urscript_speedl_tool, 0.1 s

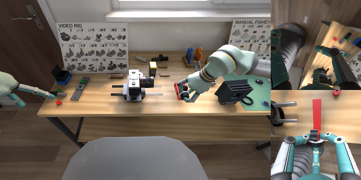R 237 466 374, -19 96 20, 83 27 -49, 25, tips 0 -20 144, 18 10 145, -19 12 145. L -404 374 247, 0 100 0, -78 0 63, 120, tips 0 6 145, 86 -49 137, -86 -49 138. Base. Head -1 49. Camera 566, 0 76 65, 100 0 0

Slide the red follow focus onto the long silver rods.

speedl(in_tool([-0.037, -0.115, 0.066, -0.09, 0.03, -0.01]), a=5) # right
rq_move(208) # right
set_thumb([0.000, 0.000, 0.000]) # right
set_index([0.000, 0.000, 0.000]) # right
set_middle([0.000, 0.000, 0.000]) # right
speedl(in_tool([-0.001, 0.006, 0.003, 0.00, 0.00, 0.00]), a=5) # left
rq_move(40) # left
set_thumb([0.000, 0.000, 0.000]) # left
set_index([0.000, 0.000, 0.000]) # left
set_middle([0.000, 0.000, 0.000]) # left
set_base([0.000, 0.000, 0.00])
set_head([0.00, 0.00])
